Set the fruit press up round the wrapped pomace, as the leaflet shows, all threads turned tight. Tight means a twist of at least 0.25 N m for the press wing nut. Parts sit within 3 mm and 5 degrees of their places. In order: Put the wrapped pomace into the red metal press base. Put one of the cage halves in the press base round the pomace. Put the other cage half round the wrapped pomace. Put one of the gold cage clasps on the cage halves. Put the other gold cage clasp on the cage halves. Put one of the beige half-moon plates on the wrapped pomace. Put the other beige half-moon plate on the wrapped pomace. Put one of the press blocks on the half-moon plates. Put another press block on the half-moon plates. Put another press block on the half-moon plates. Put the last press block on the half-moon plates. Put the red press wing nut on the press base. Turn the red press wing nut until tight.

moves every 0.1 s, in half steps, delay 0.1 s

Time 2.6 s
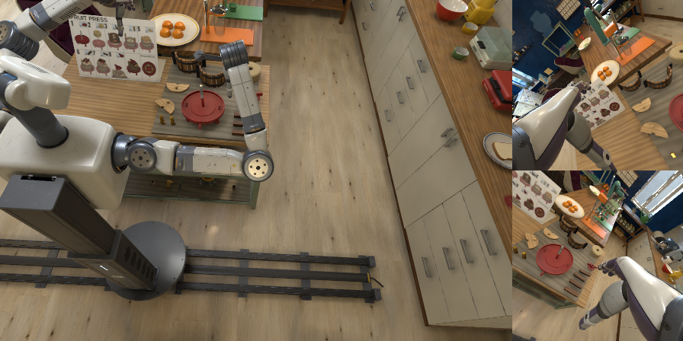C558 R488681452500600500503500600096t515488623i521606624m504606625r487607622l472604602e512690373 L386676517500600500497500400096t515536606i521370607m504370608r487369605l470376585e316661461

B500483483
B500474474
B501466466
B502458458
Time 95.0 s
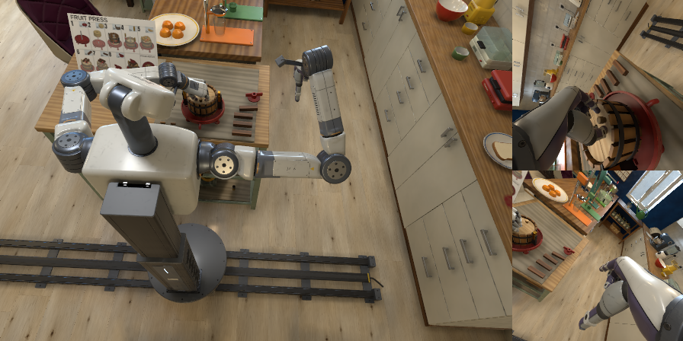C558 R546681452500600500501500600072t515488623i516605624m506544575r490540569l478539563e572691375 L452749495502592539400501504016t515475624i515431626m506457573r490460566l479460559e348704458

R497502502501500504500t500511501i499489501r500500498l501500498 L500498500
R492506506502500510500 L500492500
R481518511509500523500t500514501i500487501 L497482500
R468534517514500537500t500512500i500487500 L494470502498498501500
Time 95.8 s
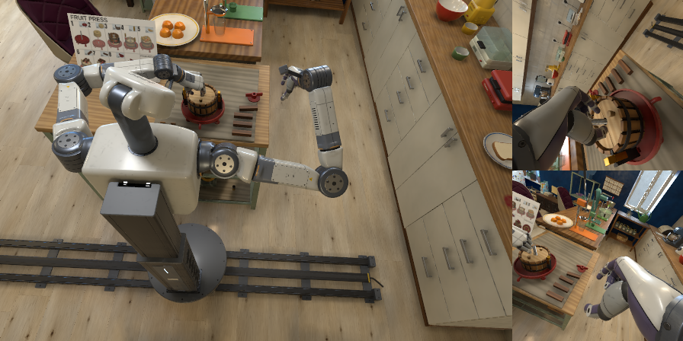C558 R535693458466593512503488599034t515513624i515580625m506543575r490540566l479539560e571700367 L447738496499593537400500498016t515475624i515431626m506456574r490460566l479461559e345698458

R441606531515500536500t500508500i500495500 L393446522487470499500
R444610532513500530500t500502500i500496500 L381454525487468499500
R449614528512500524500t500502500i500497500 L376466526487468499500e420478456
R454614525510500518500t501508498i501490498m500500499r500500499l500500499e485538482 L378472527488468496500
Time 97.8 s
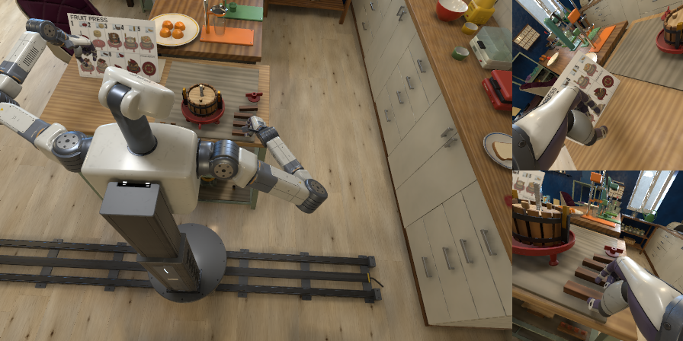C558 R506776476459588524505476597019t515523624i515571625m506543575r490540566l478539560e562730367 L333722516500600500448500415016t515475624i515431626m506456574r490460566l479461559e300691419

hold
hold
hold
R500504500
R501508502
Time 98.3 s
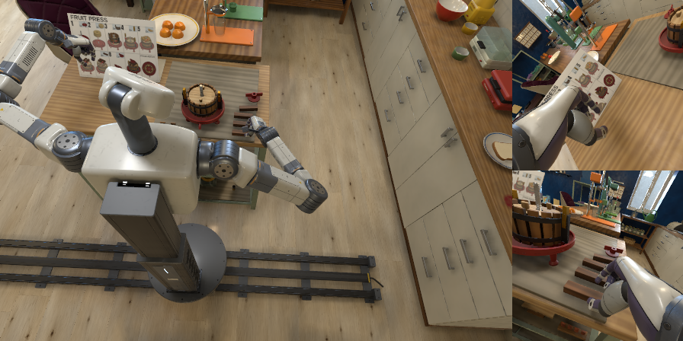C558 R506776476459588524505476597019t515523624i515571625m506543575r490540566l478539560e562730367 L332722516500600500449500414016t515475624i515431626m506456574r490460566l479461559e300691419

R501514502
R498520501
R498526501502500499500
R500526500t500506500i500495500
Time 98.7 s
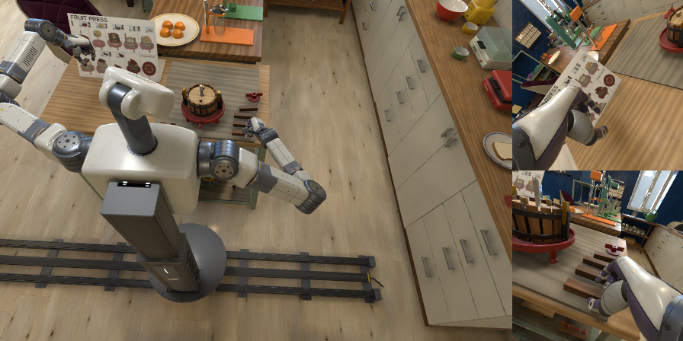C558 R506780476459588524505476597019t515523624i515571625m506543575r490540566l478539560e561732367 L332722516500600500449500414016t515475624i515431626m506456574r490460566l479461559e300691419

R500518500
R500510500t500506500i500495500
Rt500505500i500495500
Rt500505500i500495500
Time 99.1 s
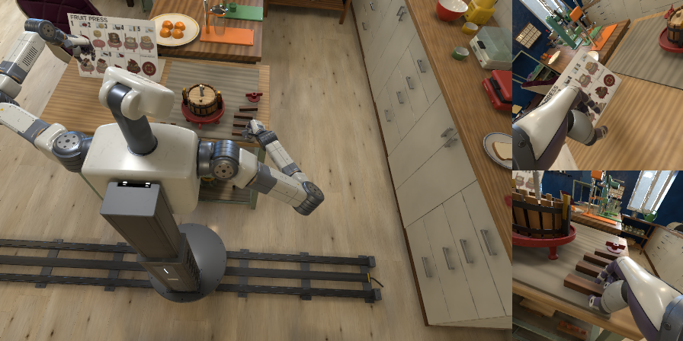C558 R506782476459588524505475597011t515529625i515566626m506543575r490540566l478539560e560733366 L332722516500600500449500414016t515475624i515431626m506456574r490460566l479461559e300691419

Ri500494500
Rt500503499i500496499m500500499
Rt500507498i501492498m500500498r500500498l501500498
Rt501511496i502489496m500500497r500500497
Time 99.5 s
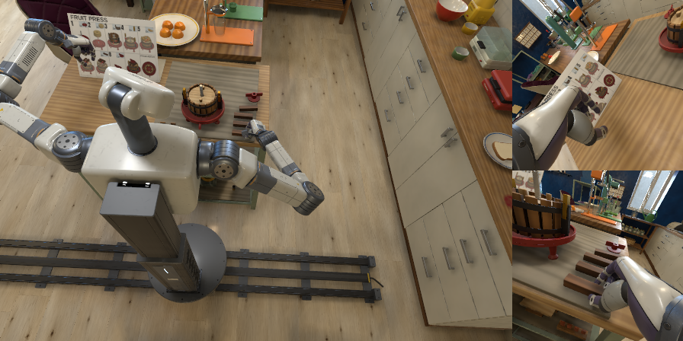C558 R506782476459588524505476597009t515530625i515564626m506543574r490540566l478539560e560733366 L332722516500600500449500414016t515475624i515431626m506456574r490460566l479461559e300691419

R500502500t500508498i501492498m500500497l501501497
Rt500504499i501496499m500500497r500500497l501500497
Rm500500497r500500497
Rm500500497l500500498
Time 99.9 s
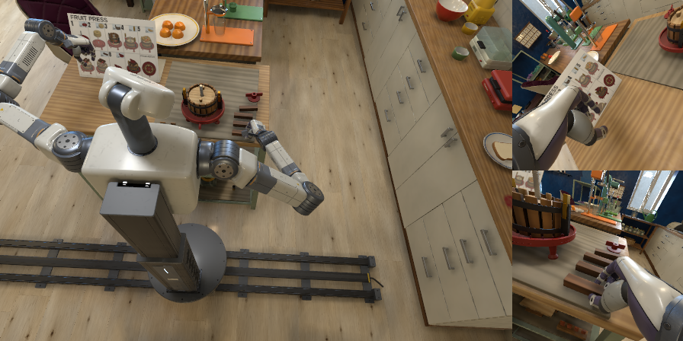C558 R506782476459588524505475597008t515530624i515564626m506543570r490540562l479539556e560733366 L332722516500600500449500414016t515475624i515431626m506456574r490460566l479461559e300691419

Rm500500497r500501498l500501498
hold
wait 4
R500496500
R498488501500498500500
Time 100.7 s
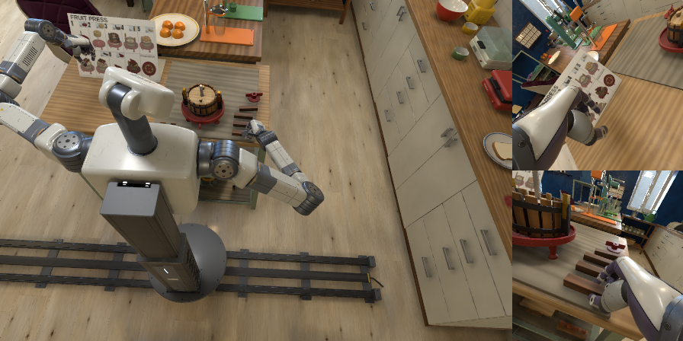C558 R506782476459588524505476597009t515530624i516564626m507543567r490541560l479540554e560733366 L332722516500600500449500414016t515475624i515431626m506456574r490460566l479461559e300691419

R497468507500492500500
R493448515500482500500
R486428522500472500500
R484418529500464500500
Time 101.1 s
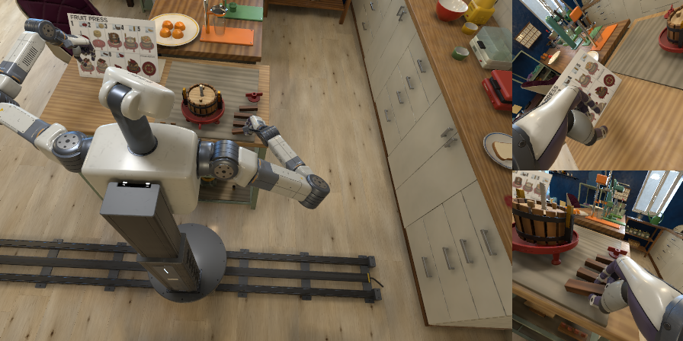C558 R504773478457588520494476597009t515530624i516564626m507543567r490541560l479540554e566722374 L332722516500600500449500414016t515475624i515431626m506456574r490460566l479461559e300691419

R484410536500458500500t501506498i501494498m500501499r500501499e519442562
R478402542498452501500t501507498i501493498m500501498r500501498l500501499e494510561
R463400545500446503500l500501498
R455398554500440503500t501506499i500495499m500500498r500501498
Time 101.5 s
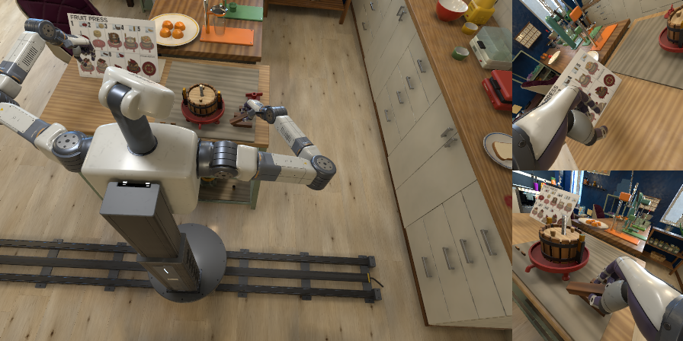C558 R500754485453588505465476591009t515530624i516563625m507544566r490542559l478541553e566719387 L332722516500600500449500414016t515475624i515431626m506456574r490460566l479461559e300691419

R443404562501434502500t501505499i500496499
R430414571500430500500m500500501r499500500l500500501
R416428576500426500500r500500501
R403450578500422500500i501494498
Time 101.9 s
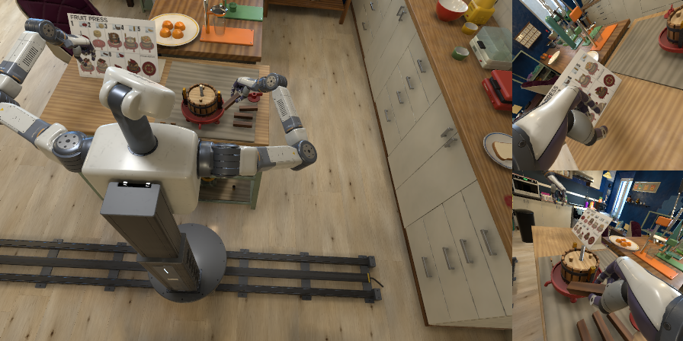C558 R487737497455588483428476565009t515530624i515564625m507544566r490542558l478541553e551728418 L332722516500600500449500414016t515475624i515431626m506456574r490460566l479461559e300691419

R396476571500422500500t501507498i501493498m500500499
R395504559500424500500t501508498i501492498r500500499l500500499
R400524546500432500500t501509498i501491498m500500498r499501498l500500498
R419534530500448500500t501510497i501490497m500501498
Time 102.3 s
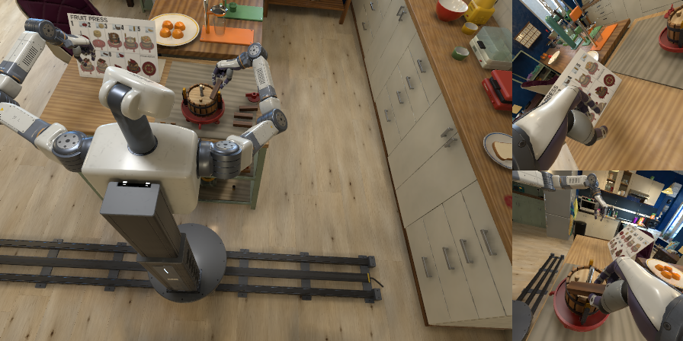C558 R466736508469588463405475520008t515531624i515563625m507544565r490542558l478541552e522721448 L332722516500600500449500414016t515475624i515431626m506456574r490460566l479461559e300691419

R444534515502466499500t501511497r500501498
R469526505502484499500t502512497i502489497
R486514500m500500499
R497506500500500500500t501508498i501493498
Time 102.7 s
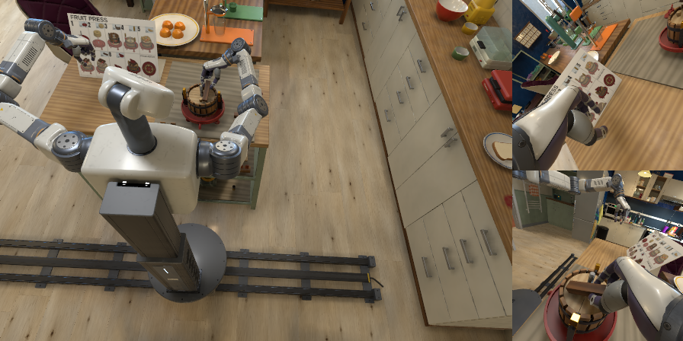C558 R458741510476588459403476504008t515531624i516563625m507545563r490543556l478541551e510717454 L332722516500600500449500414016t515475624i515431626m506456574r490460566l479461559e300691419

R500504500t501505499i500495499m500499501r500500501
Rm500499502r500499502l501500501
Rm500499503l501500502
Rt501505499r500499502
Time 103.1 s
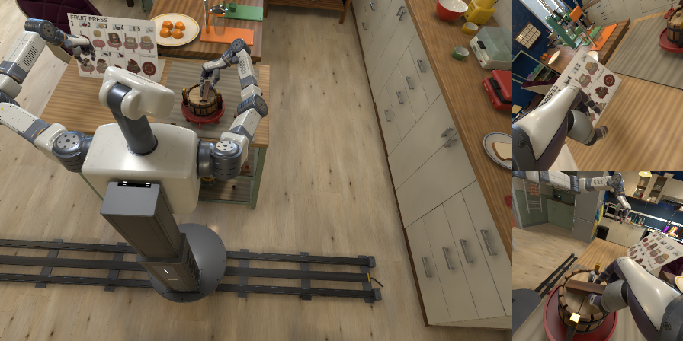C558 R458742510476588459403476504008t515531624i515564626m507544564r490542558l478541552e509717454 L332722516500600500449500414016t515475624i515431626m506456574r490460566l479461559e300691419

hold
hold
hold
R501500502497500500500
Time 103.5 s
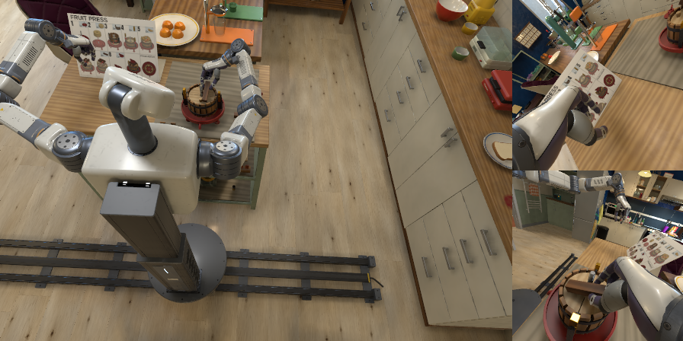C558 R458742510476588459403476504008t515530624i515564626m507544566r490542559l479541553e509718454 L332722516500600500449500414016t515475624i515431626m506456574r490460566l479461559e300691419

R501500502494500499500
R500500503489498498500
R498500504484498494500
R497500507478498493500
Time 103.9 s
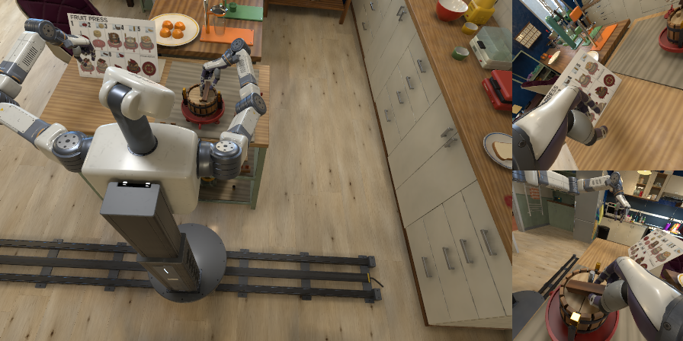C558 R458742510477586454403477505008t515530624i515564626m507544566r490542559l479541553e508716455 L332722516500600500449500414016t515475624i515431626m506456574r490460566l479461559e300691419

R497502507477498494500
R498502504480498497500i501494498m500500501l500499501
R498500501489498498500e432442518
R500498500496498498500t500507498i501493498l500499500
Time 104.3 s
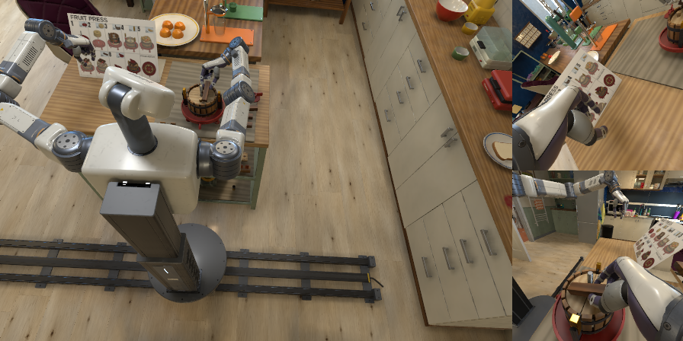C558 R458742511480579442402481507008t515530624i515563625m507544566r490542559l479541554e496706460 L332722516500600500449500414016t515475624i515431626m506456574r490460566l479461559e300691419

Rt501509498i501492498m500501499r500500499l500501499
Rt501507498i501493498m500501498r500501498l500501498
Rt501505499i501495499m500500499r500500499l500501499
Rm500500501l501500500
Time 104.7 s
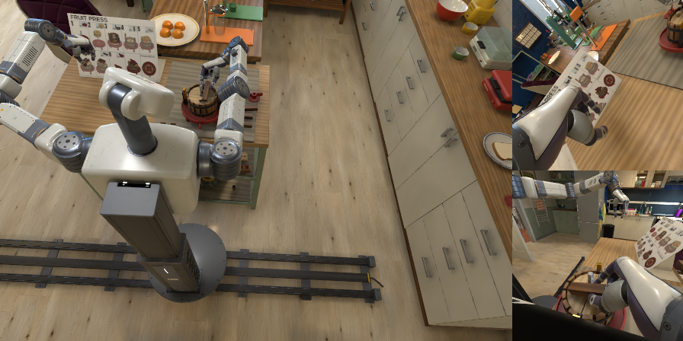C558 R458741511481579442402482507009t515530624i515563625m507545565r490542558l478541552e490702461 L332722516500600500449500414016t515475624i515431626m506456574r490460566l479461559e300691419

Rr500500501
R500500497l501499501
R500500497497500500500
R500500497
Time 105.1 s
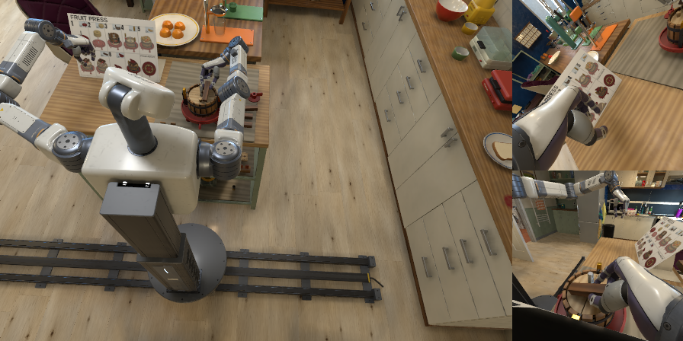C558 R458741511482579442402482506009t515530624i516564625m507544566r490542559l479541553e491702461 L332722516500600500449500414016t515475624i515431626m506456574r490460566l479461559e300691419

R500498497497500500500
hold
hold
hold
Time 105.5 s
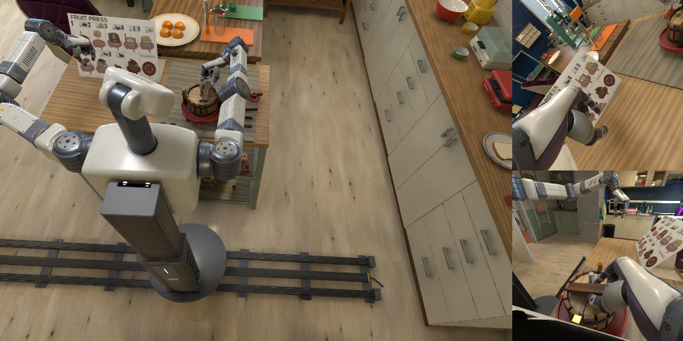C558 R458741510482578440402482507009t515530624i516564625m507545566r490542559l479540553e491702461 L332722516500600500449500414016t515475624i515431626m506456574r490460566l479461559e300691419

R500500500500500497500
hold
R497500500503498493500
R494498499506498491500
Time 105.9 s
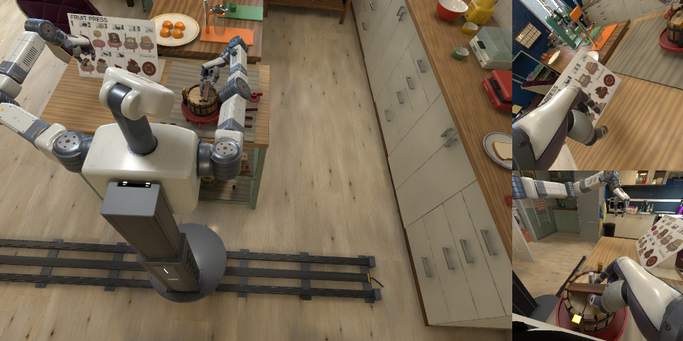C558 R458741510484579441401484506009t515530624i516564625m507545566r490542559l479540553e492703460 L332722516500600500449500414016t515475624i515431626m506456574r490460566l479461559e300691419

R494500499508496490500
R496502501509498491500
R497506502511498492500
R498510501514500495500e534520493
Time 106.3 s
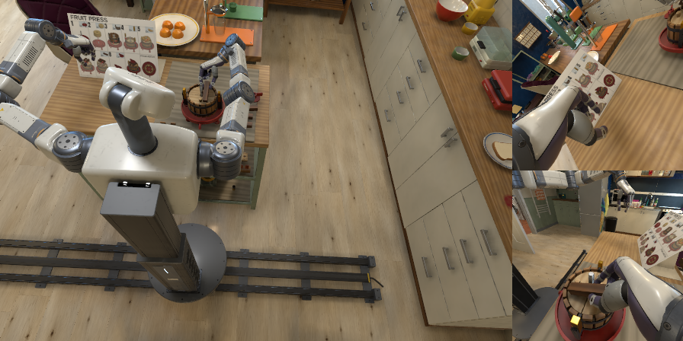C558 R458742510490583446400491503009t515530624i516564625m507545566r490542559l479540553e497708459 L332722516500600500449500414016t515475624i515431626m506456574r490460566l479461559e300691419

R501512502513500498500
R500516500514500500500
R500516500513500501500
R500516500510500500500
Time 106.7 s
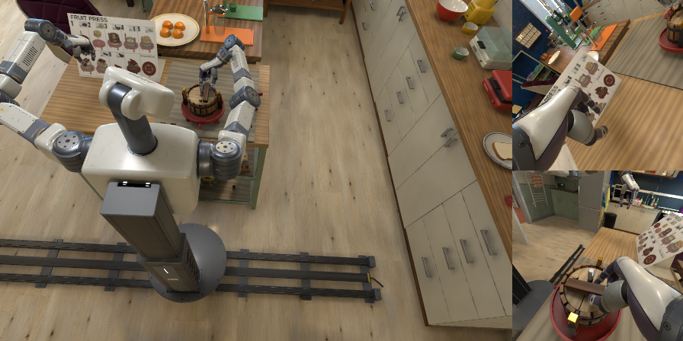C558 R458745511491588454400491502009t515530624i516564625m507545566r490542559l479540553e503712457 L332722516500600500449500414016t515475624i515431626m506456574r490460566l479461559e300691419

R500514500507500500500
R498512501507500500500
R500510500
hold
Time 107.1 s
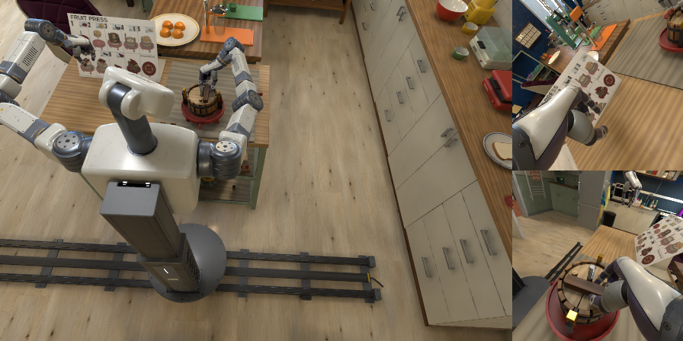C558 R457748511491590458400491502009t516530624i516564625m507545566r490542559l479540553e505714456 L332722516500600500449500414016t515475624i515431626m506456574r490460566l479461559e300691419

R500502500502500499500
hold
hold
Rt500504499i500496499
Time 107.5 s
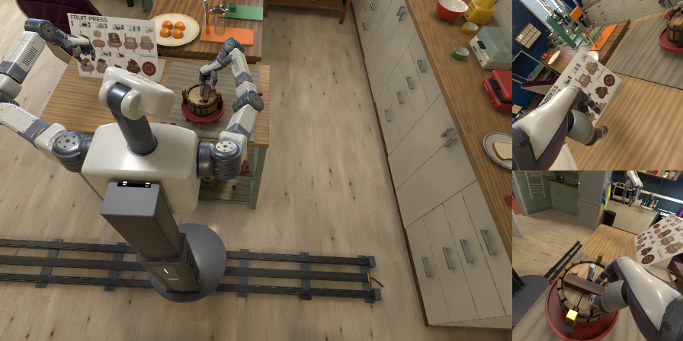C558 R457748511492591458400492502010t516530625i515565626m507545566r490542559l479540553e505714456 L332722516500600500449500414016t515475624i515431626m506456574r490460566l479461559e300691419

Rt500501500i500499500
R500500500t500499500i500501500
R500498500t500497500i500503500
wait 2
Rt500499500m500500502r500500502l500500502
Rm500498504r500499504l500500503
Rm500499504r500499504l500500503
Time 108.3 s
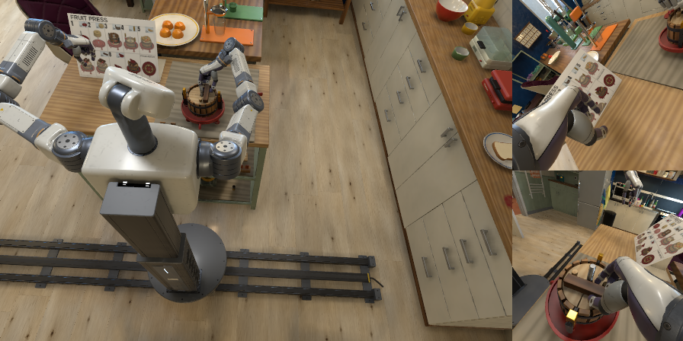C558 R457747511492591458400492502013t516528624i515567626m507544568r490542561l479540555e505714456 L332722516500600500449500414016t515475624i515431626m506456574r490460566l479461559e300691419

R501498502m499499504r500498503l500500503
R500494500m499499503r500499503
R500484500m500500502l500500502
R500472500m500500502r500500502
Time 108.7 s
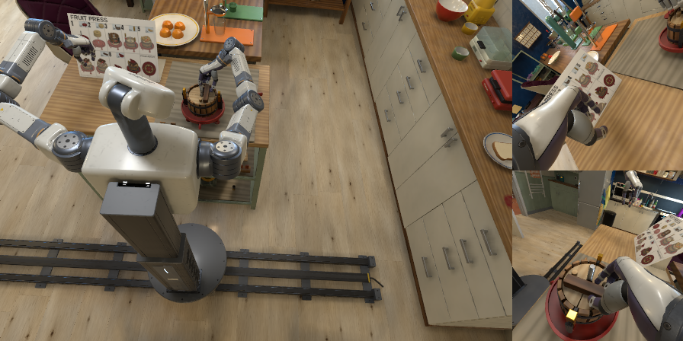C558 R457747511492591458400492502012t516527624i515567626m506542572r491540564l479540558e505714456 L332722516500600500449500414016t515475624i515431626m506456574r490460566l479461559e300691419

R504462499500504500500l500499501
R512458496502508499500m500501502
R533468491502518496500t500495500i500504500
R558482489503532493500
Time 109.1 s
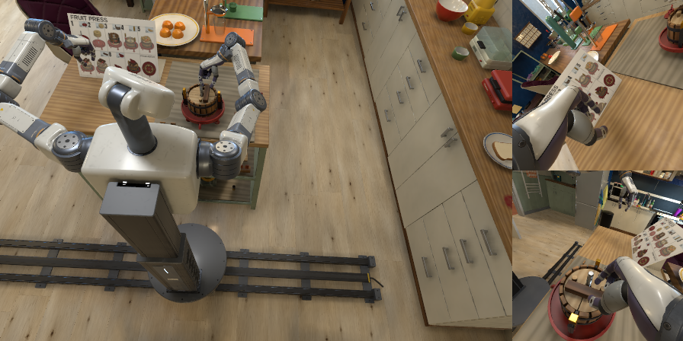C558 R459739511491591460400492505013t515527624i515567626m506543574r491540566l478539559e508713456 L332722516500600500449500414016t515475624i515431626m506456574r490460566l479461559e300691419

R584506490503548490500
R600526493504558488500e614532429
R611546498502564486500
R609556502501566487500
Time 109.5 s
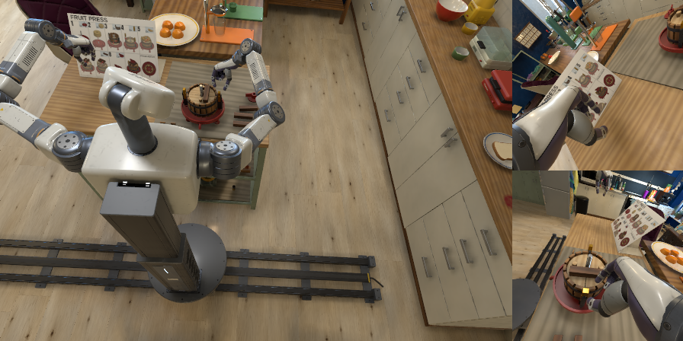C558 R476742510485593466407499538020t515523624i515571626m507544574r491540566l478539559e526718447 L332722516500600500449500414016t515475624i515431626m506456574r490460566l479461559e300691419

R605564510500570486500
R598570514497570485500
R591576519497570485500
R588584521494572485500
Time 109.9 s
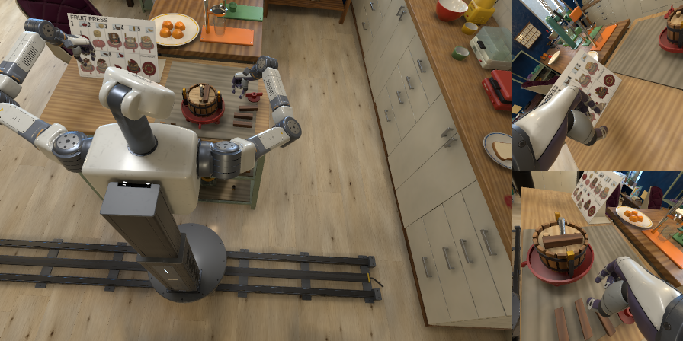C558 R498756513479594474440508580020t515523624i515571626m507544574r491540566l478539559e544724430 L332722516500600500449500414016t515475624i515431626m506456574r490460566l479461559e300691419

R578584521492570486500
R564580521492562489500
R548566520493550490500
R530546515495536493500
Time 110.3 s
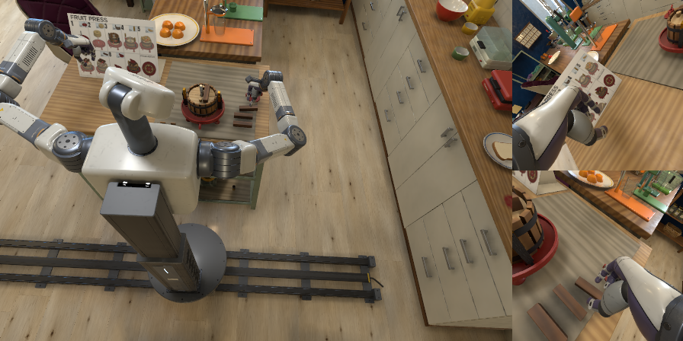C558 R511772518476595479480516597020t515523624i515571626m507544574r491540566l478539559e547727424 L332722516500600500449500414016t515475624i515431626m506456574r490460566l479461559e300691419

R516526508498520497500
hold
R500504500500502497500
hold
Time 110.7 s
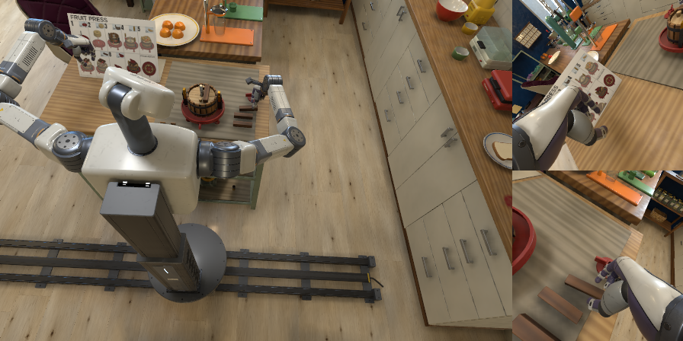C558 R513775519476595480489517598020t515523624i515571626m507544574r491540566l478539559e547728424 L332722516500600500449500414016t515475624i515431626m506456574r490460566l479461559e300691419

R500500500
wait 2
R500502500
R500506500
R498516501
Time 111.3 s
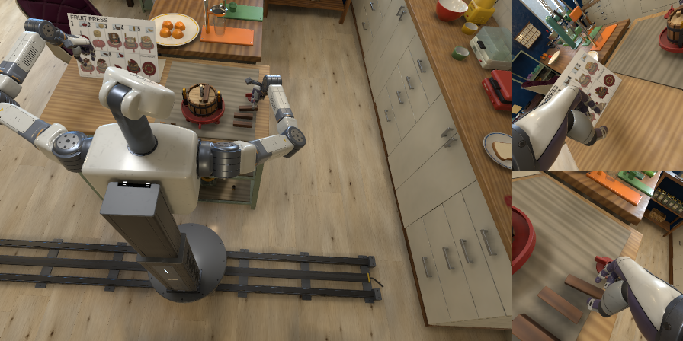C558 R513775519477595480489517598020t515523624i515571626m507544574r491540566l478539559e547728424 L332722516500600500449500414016t515475624i515431626m506456574r490460566l479461559e300691419

R498522501498500501500
R499526498
R500524500t500506500i500495500
R500518500
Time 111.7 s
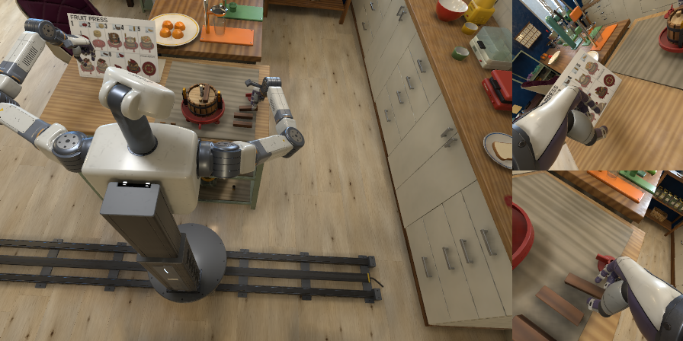C558 R513780519476595480489518598020t515523624i515571626m507544574r491540566l478539559e546730424 L332722516500600500449500414016t515475624i515431626m506456574r490460566l479461559e300691419

R500510500t500506500i500494500
R500504500t500505500i500494500
R500502500t500504500i500494500
Rt499504500i499499500
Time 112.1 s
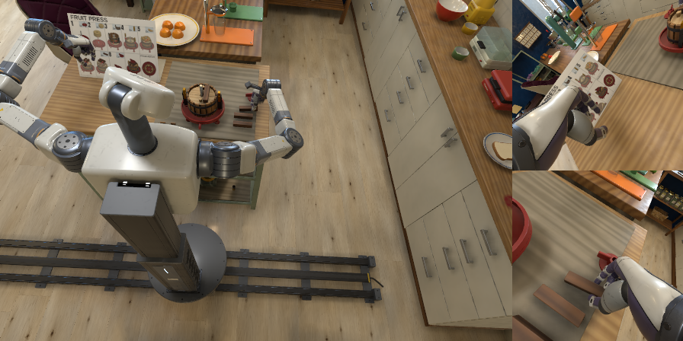C558 R513782519476595480489518598010t516529625i515565626m507544574r491540566l478539559e545730424 L332722516500600500449500414016t515475624i515431626m506456574r490460566l479461559e300691419

Rt500503499i500495499
Rt500507497i501491497m500500497r499500498l501500499
Rt501511496i502487496r500500497l501500497
Rm500500497
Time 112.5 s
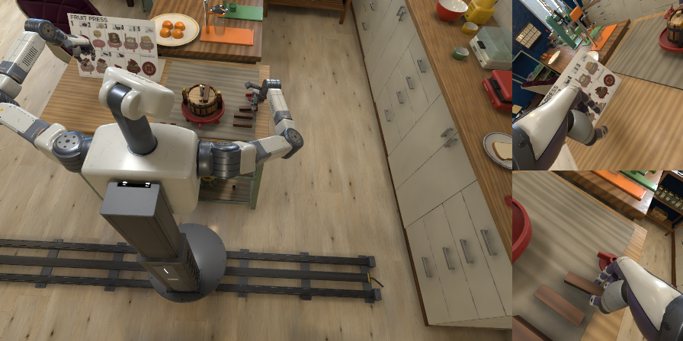C558 R513782519476595480489518598008t515530624i515563625m507544572r490540564l479539558e545730424 L332722516500600500449500414016t515475624i515431626m506456574r490460566l479461559e300691419

R500498500t501512497m500500497r500500497
R500492500m500500497r500500497l501500498
R498480501m500500497l501501498
R497462502500498500500m500500497r500500497l500501498e510480503
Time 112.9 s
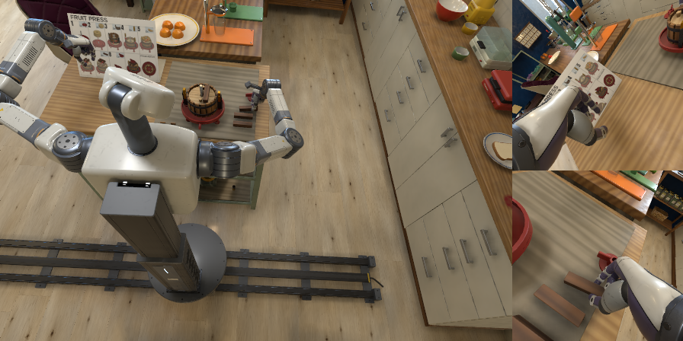C558 R513780519476595480489518598008t515530624i515563625m507544569r490540561l479539555e546730424 L332722516500600500449500414016t515475624i515431626m506456574r490460566l479461559e300691419

R489440505500496500500m500500497l500500498
R478418511500494500500m500500497r500501497l500500498
R458404517500490500500
R441398524500486500500m500500497l500501498
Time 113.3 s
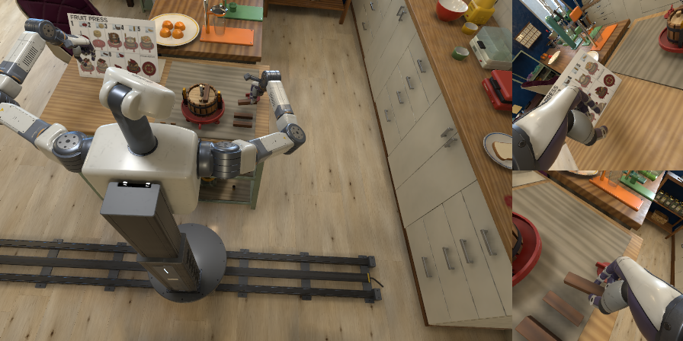C558 R510768520477595479486518597008t515530624i515563625m507544566r491540558l479540553e546726426 L332722516500600500449500414016t515475624i515431626m506456574r490460566l479461559e300691419

R425400529500480500500r499501499
R414406531500474500500
R407414531498466501500
R399422530498462501500m500501499r500501499l500501499
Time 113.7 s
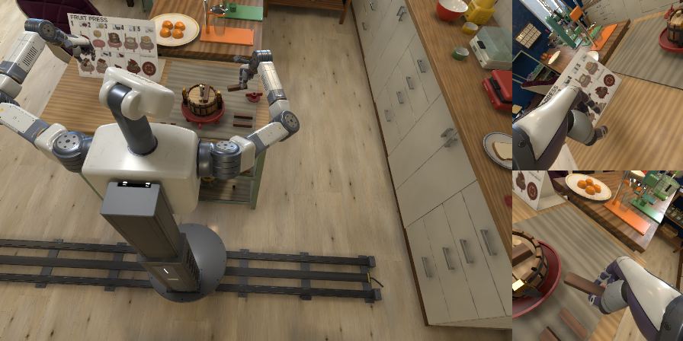C558 R495749525480595476472518594008t515530624i515563625m507544563r490541557l479541551e540719436 L332722516500600500449500414016t515475624i515431626m506456574r490460566l479461559e300691419

R389434527500456500500
R383448521501450502500
R376460511501442502500
R375474500500436500500
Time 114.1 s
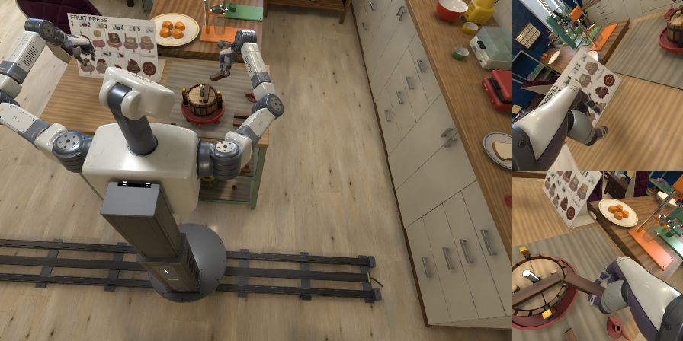C558 R471736529490595470440518578009t515530624i515563625m507545562r490542556l478542551e519710453 L332722516500600500449500414016t515475624i515431626m506456574r490460566l479461559e300691419

R377488481500428500500
R388502459501422502500e419480528
R409512440501422502500
R437520427501426502500
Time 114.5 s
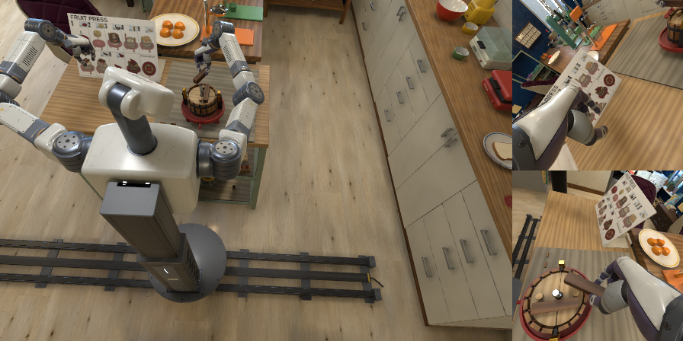C558 R451735524504595469412517544009t515530624i515563625m507545562r490542556l478542551e505706458 L332722516500600500449500414016t515475624i515431626m506456574r490460566l479461559e300691419

R463524430500438500500
R486526446500456500500
R501522467500474500500
R508518484
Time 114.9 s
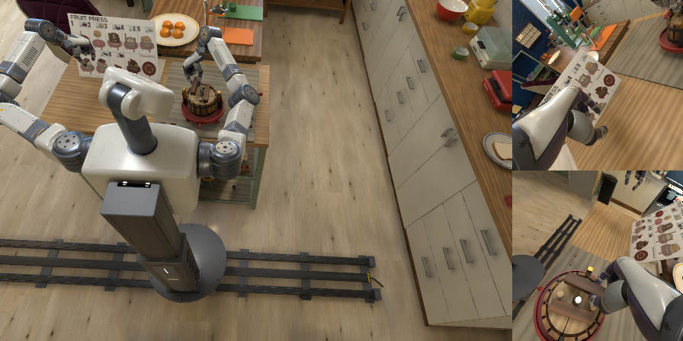C558 R445740511515595474402518506009t515530624i515563625m507545562r490542556l478542551e501710458 L332722516500600500449500414016t515475624i515431626m506456574r490460566l479461559e300691419

R508510497
R504504499498500501500
hold
hold
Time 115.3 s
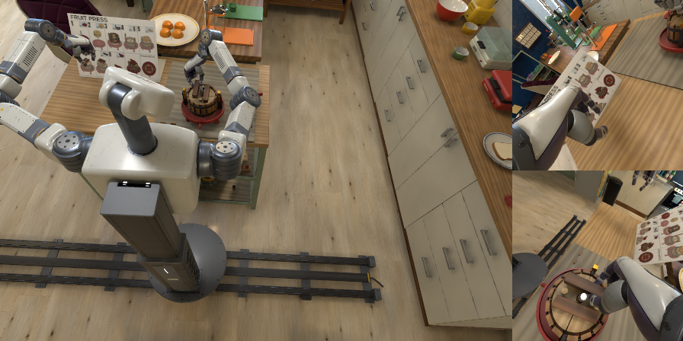C558 R446741511515595473402517505009t515530624i515563625m507545562r490542556l478542551e502711458 L332722516500600500449500414016t515475624i515431626m506456574r490460566l479461559e300691419

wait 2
R501502502498500501500
R502506503
R503510505496500505500
R505516504495500506500
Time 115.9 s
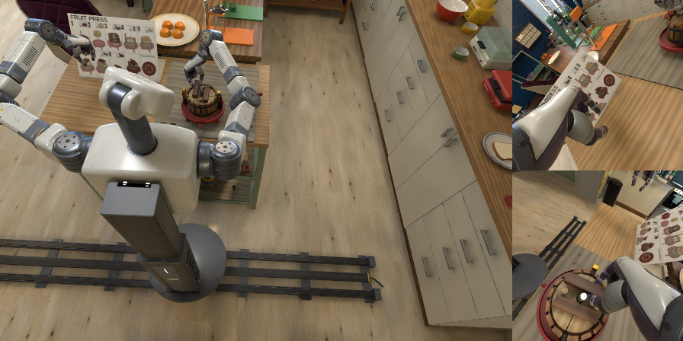C558 R446742511515595473401516504009t515530624i515563625m507545562r490542556l478542551e501712458 L332722516500600500449500414016t515475624i515431626m506456574r490460566l479461559e300691419

R505520504495500506500
R504522502498500504500
R501520502
R501518502
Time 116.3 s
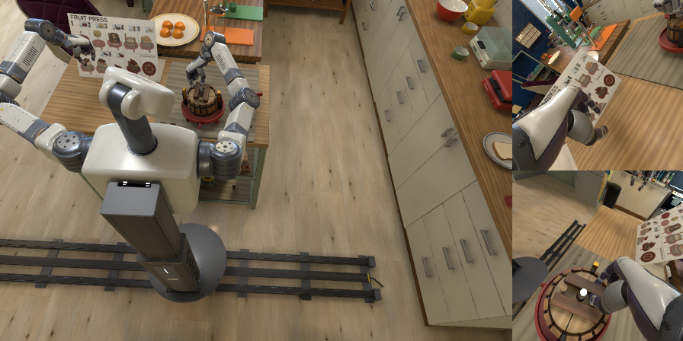C558 R447745512511595470401513504009t515530624i515563625m507545562r490542556l478542551e501713457 L332722516500600500449500414016t515475624i515431626m506456574r490460566l479461559e300691419

R500514500
R500510500
hold
hold
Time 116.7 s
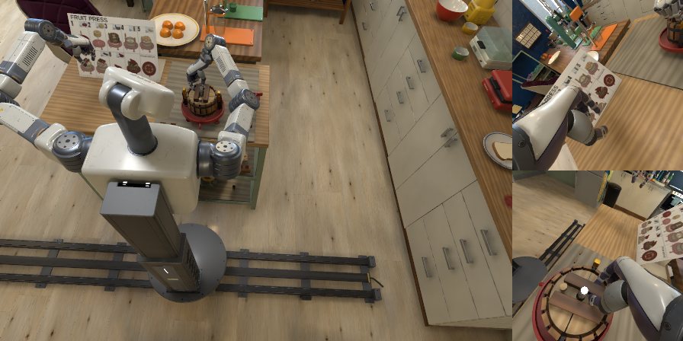C558 R447748512511595470401513504008t515530624i515563625m507545562r490542556l478542551e501714457 L332722516500600500449500414016t515475624i515431626m506456574r490460566l479461559e300691419

Rt500506499i501494499
Rt501500500i500499500
R500500500t500498500i500502500
R500498500t500497500i500503500
hold
Rt500499500i500501500
Ri500501500m500499504r500500503l500499503
